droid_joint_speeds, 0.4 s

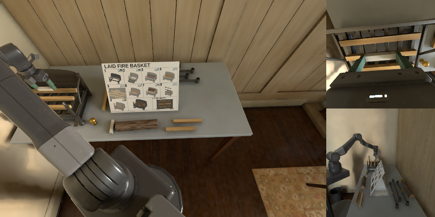R joints 2 67 47 -1 67 49, 744 -88 165, -1 -1 -100, -77 -64 1, 84. Torso joints 521. Base. Camera -123 -56 810, 34 -43 -83, -78 -62 0

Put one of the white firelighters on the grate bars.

[0.01, 0.18, -0.01, -0.01, -0.20, -0.01, 0.26, 0.000, 0.000, 0.000, 0.000]
